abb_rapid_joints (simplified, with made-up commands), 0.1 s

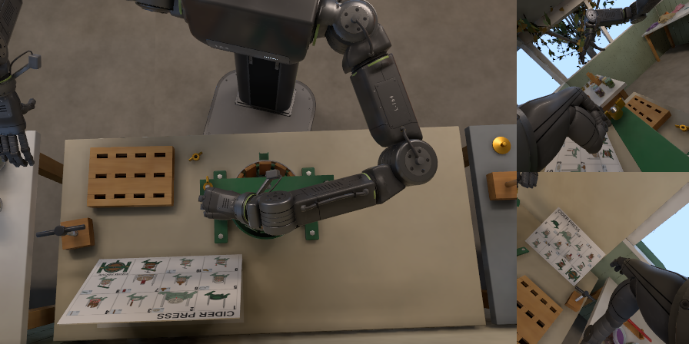R joints 148 99 -123 117 93 -72 1, 433 -399 1140, 10 4 -99, 94 34 10, 81, tips 13 -31 89, 18 110 90, 3 111 91, -10 111 88, -26 106 69. L joints 76 40 -74 103 113 -51 -33, 468 -1 1064, -7 -33 -94, -8 94 -32, 0, tips 18 -37 67, 15 -39 104, 5 -37 62, -8 -34 55, -19 -32 50. Torso joints 748. Base. Camera 591 137 2048, -20 -5 -98, -23 97 0
T_ROB_R: MoveAbsJ [147.8,98.7,-123.4,116.5,93.1,-71.7,1.4], v10, fine, tool0;
T_ROB_R: g_MoveTo 80.6;
T_ROB_R: Set_thumb [13.2,-30.9,89.3];
T_ROB_R: Set_index [17.8,110.4,89.6];
T_ROB_R: Set_middle [3.0,110.6,91.1];
T_ROB_R: Set_ring [-10.3,111.1,87.5];
T_ROB_R: Set_little [-26.0,105.6,69.3];
T_ROB_L: MoveAbsJ [76.5,40.2,-74.3,103.1,113.0,-51.3,-32.6], v10, fine, tool0;
T_ROB_L: g_MoveTo 0.0;
T_ROB_L: Set_thumb [17.6,-37.2,67.4];
T_ROB_L: Set_index [14.7,-38.7,104.1];
T_ROB_L: Set_middle [4.7,-37.0,62.0];
T_ROB_L: Set_ring [-8.3,-34.1,55.3];
T_ROB_L: Set_little [-18.5,-32.3,49.9];
Set_torso [747.7];
Set_base [0.0,0.0,0.0];

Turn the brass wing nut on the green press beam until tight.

T_ROB_R: MoveAbsJ [147.7,98.8,-123.4,116.6,93.0,-71.8,1.3], v10, fine, tool0;
T_ROB_R: Set_thumb [13.2,-31.1,89.2];
T_ROB_R: Set_index [18.1,110.0,90.2];
T_ROB_R: Set_middle [3.4,110.0,90.7];
T_ROB_R: Set_ring [-10.3,111.0,87.6];
T_ROB_R: Set_little [-26.0,105.8,69.2];
T_ROB_L: MoveAbsJ [78.2,36.2,-76.8,102.3,110.5,-48.6,-29.0], v200, fine, tool0;
T_ROB_L: Set_thumb [17.6,-37.3,67.5];
T_ROB_L: Set_index [13.1,-42.4,105.2];
T_ROB_L: Set_middle [4.7,-37.0,61.9];
T_ROB_L: Set_ring [-8.3,-34.1,55.2];
T_ROB_L: Set_little [-18.4,-32.3,49.9];
Set_base [0.1,0.2,0.0];
